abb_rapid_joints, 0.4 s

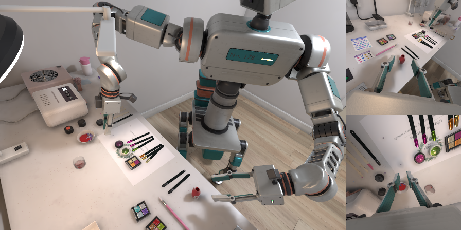R joints 40 102 -41 123 106 -87 114, 416 -578 59, 9 -17 -98, 86 51 -1, 24. L joints 71 9 -58 69 -101 72 -76, 638 -132 87, -8 -86 -50, -100 9 0, 56. Torso joints 190. Camera 923 -325 633, -75 3 -66, -7 99 11
T_ROB_R: MoveAbsJ [39.7,101.7,-41.0,123.2,105.9,-87.4,114.1], vmax, fine, tool0;
T_ROB_R: g_MoveTo 24.3;
T_ROB_L: MoveAbsJ [70.9,9.5,-57.8,69.3,-101.4,71.9,-76.2], vmax, fine, tool0;
T_ROB_L: g_MoveTo 56.3;
Set_torso [189.8];

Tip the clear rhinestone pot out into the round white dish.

T_ROB_R: MoveAbsJ [40.1,101.9,-42.3,118.3,118.1,-86.7,101.0], vmax, fine, tool0;
